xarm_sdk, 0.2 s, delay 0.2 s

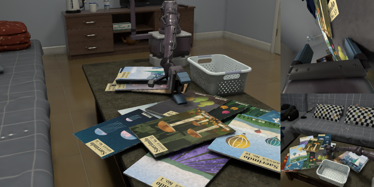R 685 -228 82, 94 -3 -33, -33 3 -94, 94. Camera 1714 -707 503, -90 27 -35, 30 95 -3
arm.set_servo_cartesian([685.3, -227.7, 82.1, -109.6, 1.2, -92.2])
arm.set_gripper_position(846)

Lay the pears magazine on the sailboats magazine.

arm.set_servo_cartesian([670.0, -236.0, 81.7, -109.8, 0.9, -91.2])
arm.set_gripper_position(850)
